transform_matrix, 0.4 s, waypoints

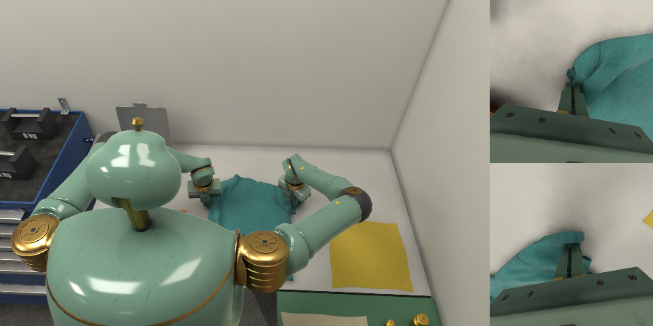R 520 -334 17, 7 -6 -100, -63 -78 0, 4. L 489 -18 19, 10 1 -99, 18 -98 1, 3. Base. Camera -321 -246 1131, 67 7 -74, 10 -100 -1
right matrix: 0.776 -0.627 0.074 0.520 -0.624 -0.779 -0.057 -0.334 0.094 -0.002 -0.996 0.017; gripper: 0.004
left matrix: 0.978 0.182 0.100 0.489 0.181 -0.983 0.013 -0.018 0.100 0.005 -0.995 0.019; gripper: 0.003
base: 0.000 0.000 0.000

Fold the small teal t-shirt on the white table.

right matrix: 0.775 -0.628 0.076 0.521 -0.625 -0.778 -0.058 -0.344 0.096 -0.003 -0.995 0.031; gripper: 0.006
left matrix: 0.978 0.184 0.098 0.494 0.183 -0.983 0.019 -0.007 0.100 -0.001 -0.995 0.031
base: 0.000 0.000 0.001
